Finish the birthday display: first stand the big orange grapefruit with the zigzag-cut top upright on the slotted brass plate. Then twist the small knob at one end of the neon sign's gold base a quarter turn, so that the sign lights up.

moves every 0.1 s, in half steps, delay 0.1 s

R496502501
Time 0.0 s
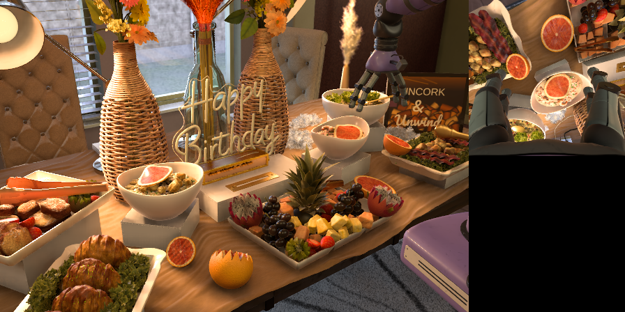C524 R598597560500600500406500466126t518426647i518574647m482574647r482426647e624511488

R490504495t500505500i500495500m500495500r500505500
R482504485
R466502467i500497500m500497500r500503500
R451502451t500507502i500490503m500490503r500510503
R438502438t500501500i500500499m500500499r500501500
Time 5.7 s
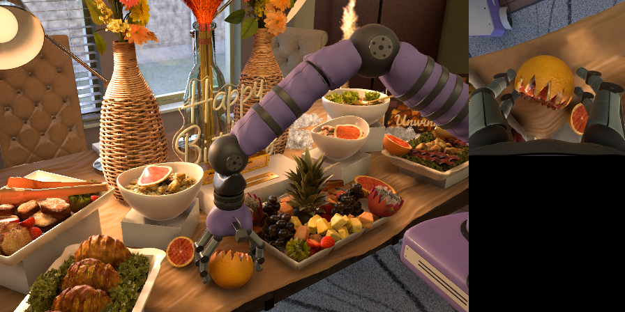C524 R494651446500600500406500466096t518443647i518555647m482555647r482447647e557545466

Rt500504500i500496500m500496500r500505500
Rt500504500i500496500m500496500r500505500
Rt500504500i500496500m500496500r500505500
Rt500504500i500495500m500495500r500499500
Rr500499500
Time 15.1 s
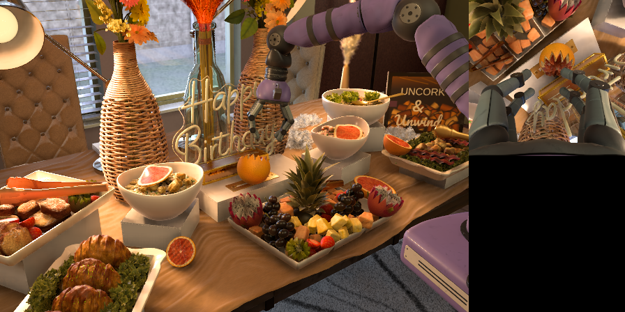C524 R520613543486598486401485499044t518469647i518529647m482529647r482471647e592535509

R528496527485530511500t500509498i500492498m500492498r500508498
R525496526487530511500t500500501i500509502m500508502r500492502
R525498526486530509500
R527498525484530509500r500493502
R527498525485530511500i500503501
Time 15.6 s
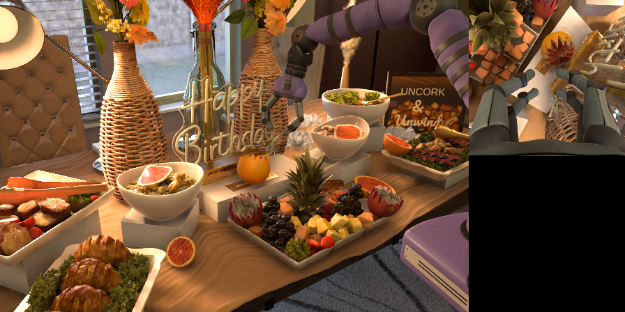C524 R528611549471594479407478531036t518473646i518525646m482524646r482475646e602532512

R527498525487530511500
R527498525486532509500
R527498525484532509500
R528498527485530511500
R527498525485530511500
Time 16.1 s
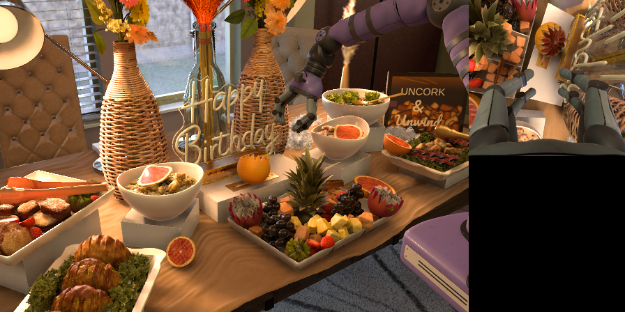C524 R536610556456587478423476560040t518472647i518528647m482527646r482472647e613529514

R529498526487530511500
R529498526487530511500
R524500530485530511500
R507510548483524514500
R485522566486514515500
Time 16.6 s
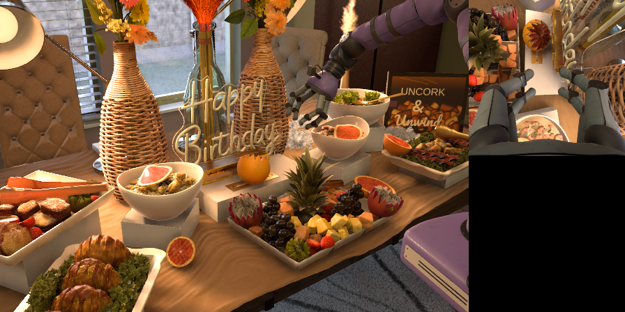C524 R544608564439577482449480583040t518472647i518528647m482527646r482472647e623529517

R465530568490504516500
R456530558496496514500
R462524544499492509500
R472516530499494504500
R486510515
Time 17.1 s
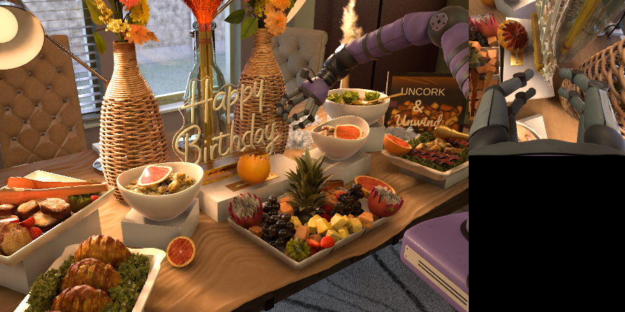C524 R536614577431569477451480585040t518472647i518528647m482527646r482472647e619544529

R494506506501500502500
hold
hold
R488512495
R480526490497500499500
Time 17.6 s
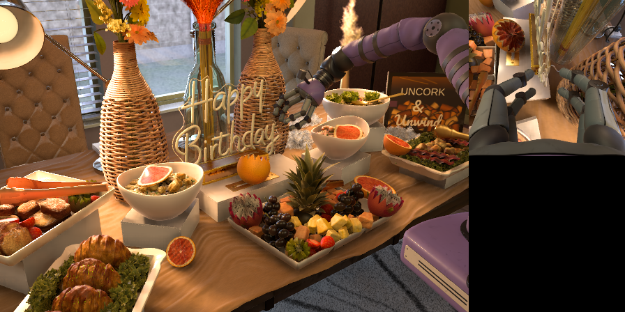C524 R535615579430568476451479585040t518472647i518528647m482527646r482472647e618546530

R470540480497498499500
R463550476497498499500
R456554474497494499500
R455554477496490499500
R457550484495490504500
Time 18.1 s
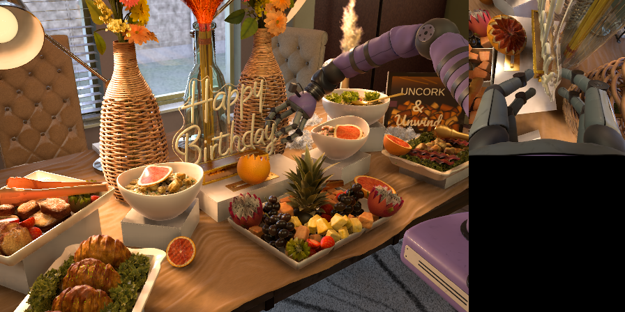C524 R527625573431568473449481584040t518472647i518528647m482527646r482472647e614551532

R462544491494492506500
R470536497494494506500
R477526499495496504500
R488516502
hold
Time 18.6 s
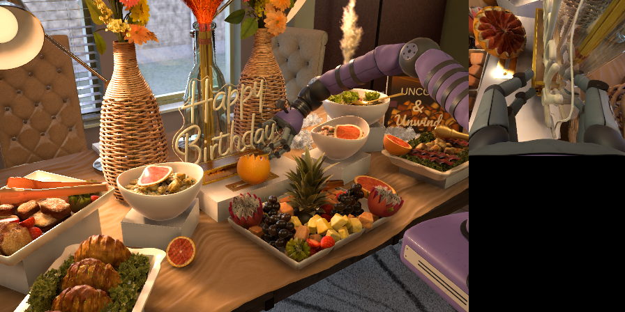C524 R518635569431563465443483581040t518472647i518528647m482527646r482472647e608562536

R497504503
hold
Rt500488500i500508500m500492501r500508500
R497504503498500501500t500484500m500488497r500502500
Rm500487496r500506501
Rm500487496r500507501
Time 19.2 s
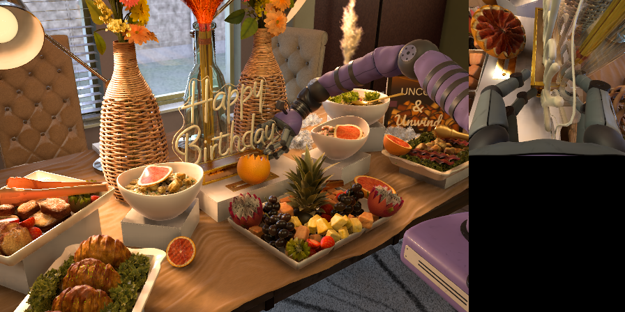C524 R518635569431563465443483581054t518463647i518533647m482522646r482476647e608563536

Rt500497500m500487495r500506502
Rm500488494r500506501
Rm500488494r500508500
Rm500488494r500509499
Rm500488494
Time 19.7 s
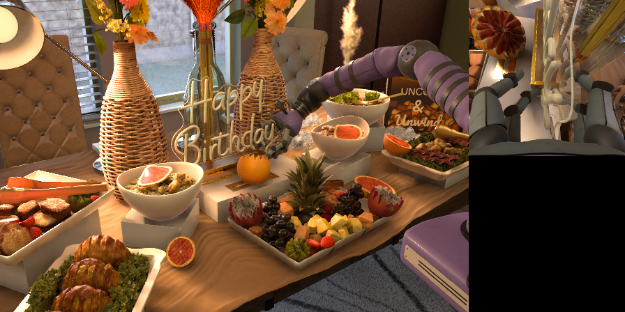C524 R518635569431563464443484581064t518456647i518536647m482508641r482480649e608563536

hold
hold
hold
hold
hold
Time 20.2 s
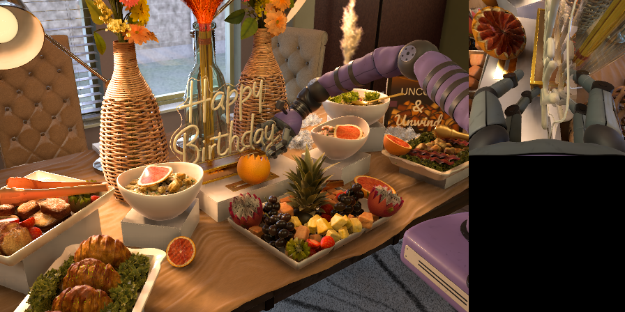C524 R518635569431563464443484581064t518456647i518536647m482507641r482480650e607563536

hold
hold
hold
hold
hold
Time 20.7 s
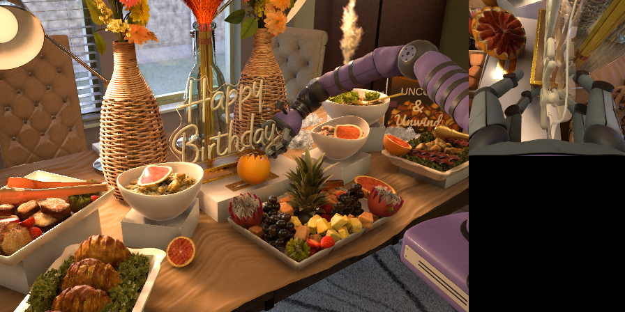C524 R518635569431563464443484581064t518456647i518536647m482507640r482480650e607563536

hold
hold
hold
hold
hold
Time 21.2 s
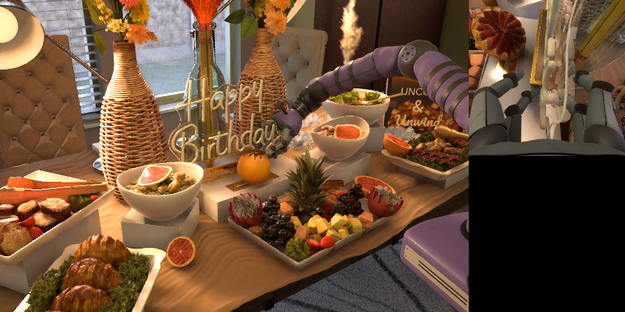C524 R518635569431563464443484581064t518456647i518536647m482507640r482480650e607563536

hold
hold
hold
hold
hold
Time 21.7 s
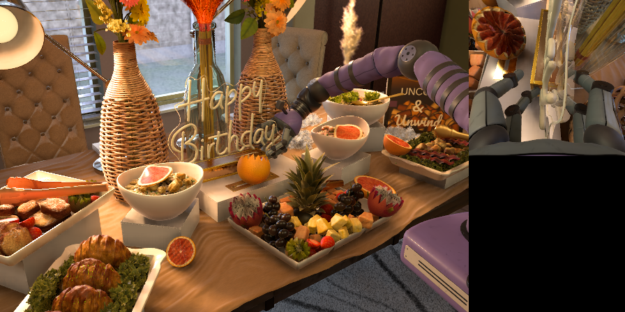C524 R518635569431563464443484581064t518456647i518536647m482507640r482480650e607563536

hold
hold
R497516505
R497528505
R497536505
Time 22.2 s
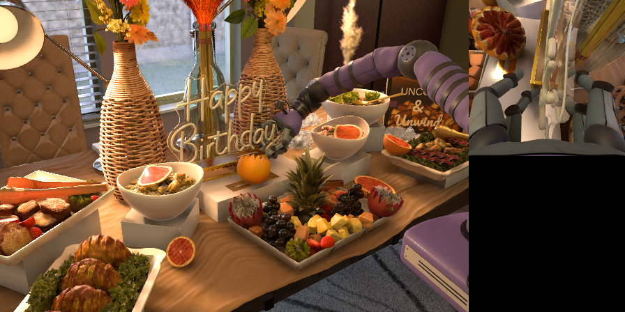C524 R518635569431562464444484581064t518456647i518536647m482506640r482480650e607564536

R497544505r500505499
R497548505
R498552507
hold
hold
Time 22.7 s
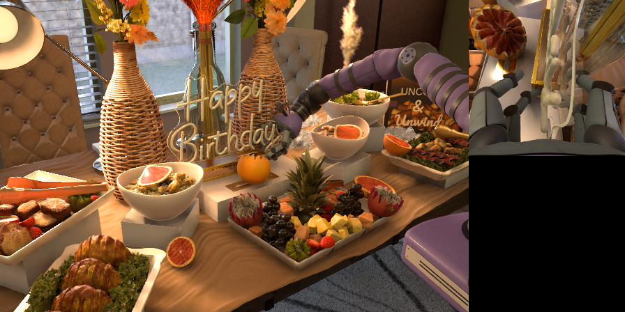C524 R518637569431563464443484581064t518456647i518536647m482509640r482478649e607565537

R496518506
R496510506
R496508506
Ri500501500
Ri500502500r500508499
